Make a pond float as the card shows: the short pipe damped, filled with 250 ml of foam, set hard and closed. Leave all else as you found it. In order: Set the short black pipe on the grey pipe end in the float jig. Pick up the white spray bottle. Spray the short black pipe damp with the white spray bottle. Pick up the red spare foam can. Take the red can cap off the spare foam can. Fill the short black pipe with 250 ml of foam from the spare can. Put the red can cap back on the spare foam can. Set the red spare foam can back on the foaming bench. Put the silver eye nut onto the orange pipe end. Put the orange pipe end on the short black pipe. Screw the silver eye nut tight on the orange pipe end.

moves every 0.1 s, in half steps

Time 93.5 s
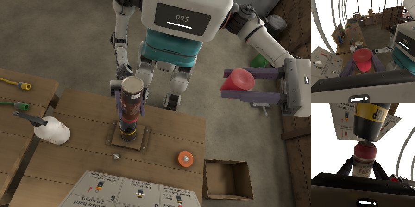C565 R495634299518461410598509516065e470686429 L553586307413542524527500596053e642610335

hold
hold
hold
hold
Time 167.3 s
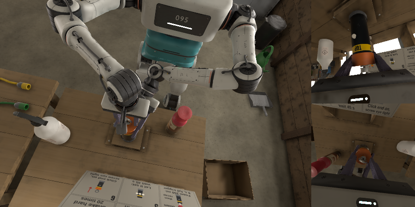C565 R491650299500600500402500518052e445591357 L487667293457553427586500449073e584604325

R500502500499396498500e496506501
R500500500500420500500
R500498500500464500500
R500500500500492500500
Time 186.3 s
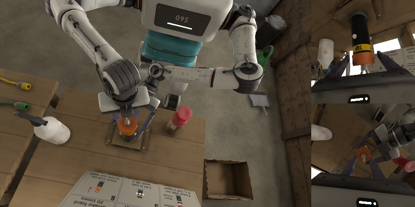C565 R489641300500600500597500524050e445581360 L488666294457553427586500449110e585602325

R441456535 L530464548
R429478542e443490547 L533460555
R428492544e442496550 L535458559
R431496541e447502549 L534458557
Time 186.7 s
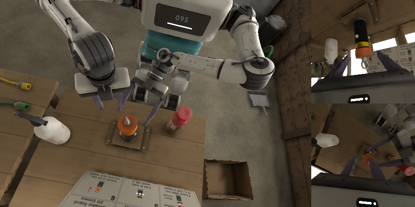C565 R477634307500600499597500524050e433578370 L494658305456553427586500449110e589596325

R445498533 L528464546
R462500522 L521474534
R482502509 L512488519
L504496505
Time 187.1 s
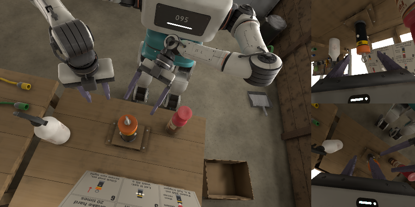C565 R466634313500600500597500524050e427580377 L500651314457553427586500449110e590592325

R500500500
hold
hold
hold
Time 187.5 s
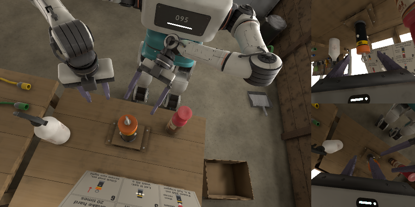C565 R466634314500600500597500524050e427580377 L500651314457553427586500449110e590592325

hold
hold
hold
hold
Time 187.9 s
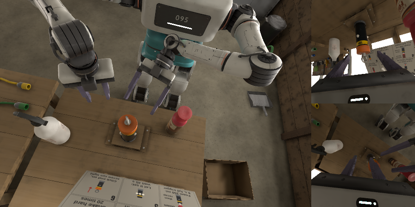C565 R466634313500600500597500524050e427579376 L500651314457553427586500449110e590592325

done
